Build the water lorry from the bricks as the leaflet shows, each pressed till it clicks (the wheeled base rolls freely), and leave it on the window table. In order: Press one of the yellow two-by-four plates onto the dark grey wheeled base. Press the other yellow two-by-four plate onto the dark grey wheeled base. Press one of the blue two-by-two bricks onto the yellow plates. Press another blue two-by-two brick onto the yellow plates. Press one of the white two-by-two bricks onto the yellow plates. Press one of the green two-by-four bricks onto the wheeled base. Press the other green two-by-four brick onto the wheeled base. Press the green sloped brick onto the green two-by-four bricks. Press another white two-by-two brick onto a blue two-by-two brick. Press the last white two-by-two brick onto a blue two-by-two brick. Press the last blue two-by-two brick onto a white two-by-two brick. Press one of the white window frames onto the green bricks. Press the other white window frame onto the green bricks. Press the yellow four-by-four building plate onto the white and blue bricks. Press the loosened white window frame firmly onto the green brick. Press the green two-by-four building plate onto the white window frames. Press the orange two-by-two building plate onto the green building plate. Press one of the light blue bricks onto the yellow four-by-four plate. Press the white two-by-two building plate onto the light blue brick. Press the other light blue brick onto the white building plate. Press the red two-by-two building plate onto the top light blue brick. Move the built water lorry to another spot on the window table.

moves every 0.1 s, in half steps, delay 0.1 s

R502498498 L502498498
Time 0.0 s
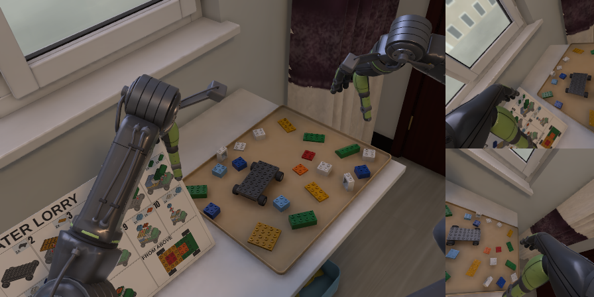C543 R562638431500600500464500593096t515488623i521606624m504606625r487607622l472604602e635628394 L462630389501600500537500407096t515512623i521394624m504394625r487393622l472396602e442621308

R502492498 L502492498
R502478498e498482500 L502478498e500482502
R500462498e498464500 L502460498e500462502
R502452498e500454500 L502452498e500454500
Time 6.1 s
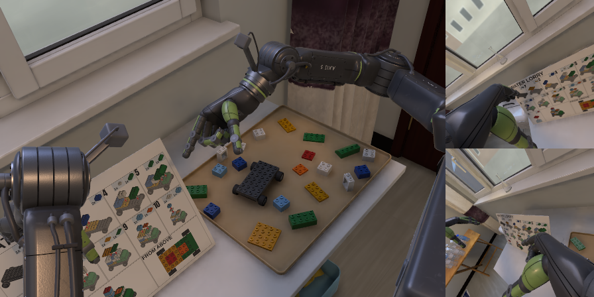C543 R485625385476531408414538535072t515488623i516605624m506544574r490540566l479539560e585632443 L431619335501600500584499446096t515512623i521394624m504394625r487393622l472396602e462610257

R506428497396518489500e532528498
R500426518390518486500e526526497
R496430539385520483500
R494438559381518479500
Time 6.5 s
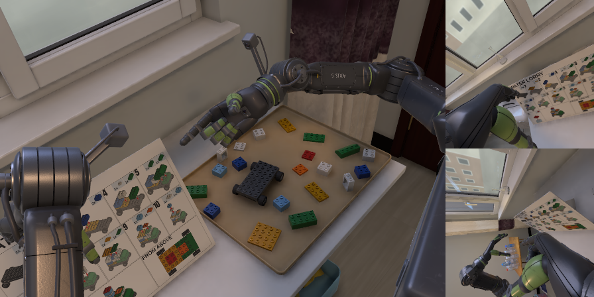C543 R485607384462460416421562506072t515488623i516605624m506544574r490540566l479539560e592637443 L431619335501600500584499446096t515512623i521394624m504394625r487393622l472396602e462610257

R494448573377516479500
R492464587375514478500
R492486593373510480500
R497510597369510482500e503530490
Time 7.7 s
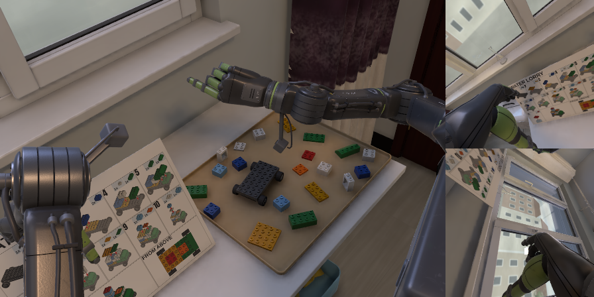C543 R487627440447521582421453461072t515488623i516605624m506544574r490540566l479539560e598650439 L431619335501600500584499446096t515512623i521394624m504394625r487393622l472396602e462610257

R548598499411536496500e501516492
R551590492419538495500e501516492
R555584486427540494500e501516492
R556574480435540493500e501514492
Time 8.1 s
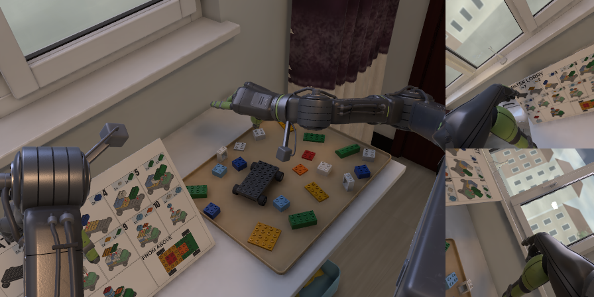C543 R497651440467574559417447520072t515488623i516605624m506544574r490540566l479539560e600654437 L431619335501600500584499446096t515512623i521394624m504394625r487393622l472396602e462610257

R556564478445540492500e501510494
R554556476453540491500e499510494
R552546476461536490500e499510494
R548540477467532490500e499510494
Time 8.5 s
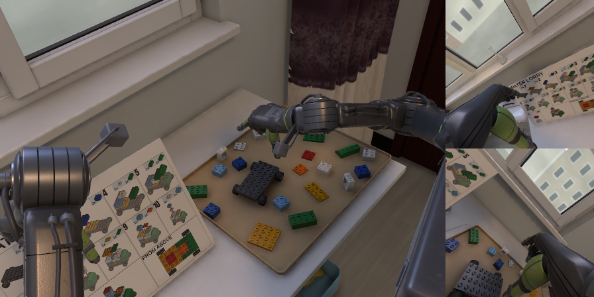C543 R510667434485595528428470563072t515488623i516605624m506544574r490540566l479539560e601657435 L431619335501600500584499446096t515512623i521394624m504394625r487393622l472396602e462610257

R544532479471530489500e500508496
R540524481477526490500e500506496
R534518484483522492500e500506496
R527514487487516493500e500504498
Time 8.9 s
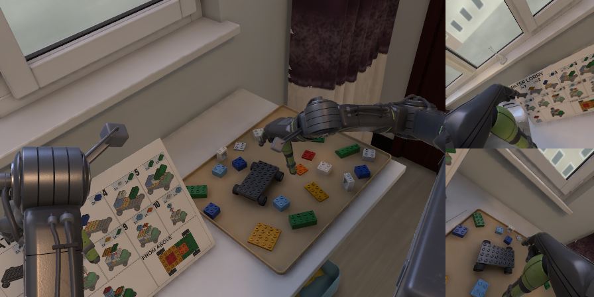C543 R520675429496600507444491582072t515488623i516605624m506544574r490540566l479539560e601659434 L431619335501600500584499446096t515512623i521394624m504394625r487393622l472396602e462610257

R519508492491512495500
R513504494496508496500
R508502497498504498500
hold
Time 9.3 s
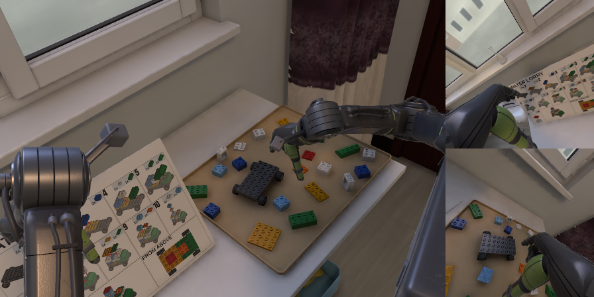C543 R525678427500600500452499588072t515488623i516605624m506544574r490540566l479539560e602660434 L431619335501600500584499446096t515512623i521394624m504394625r487393622l472396602e462610257

hold
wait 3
R502496498
hold
hold
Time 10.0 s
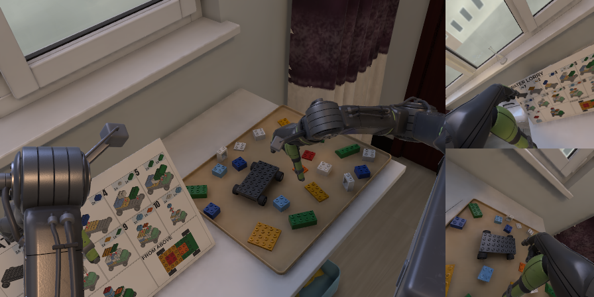C543 R525678427500600500453500588072t515488623i516605624m506544574r490540566l479539560e602660434 L431619335501600500584499446096t515512623i521394624m504394625r487393622l472396602e462610257

hold
R510504499t500511501i499489501
R518512498
R524516499t500513501i500487501
R526518499t500510497i500487490
